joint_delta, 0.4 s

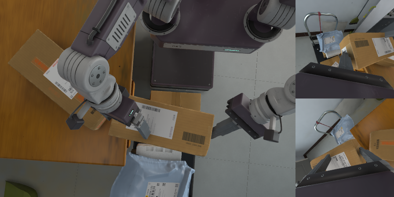R joints 25 8 81 22 77 -3, 450 -262 1070, 36 24 -90, -34 -87 -37, 110. L joints -13 3 107 39 40 138, 461 -18 1024, 42 -52 -74, -58 -78 22, 0. Torso joints 525. Camera 434 -213 1704, -9 0 -100, -7 100 1

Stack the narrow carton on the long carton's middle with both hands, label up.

R674499504529547415500 L358565421477478569501
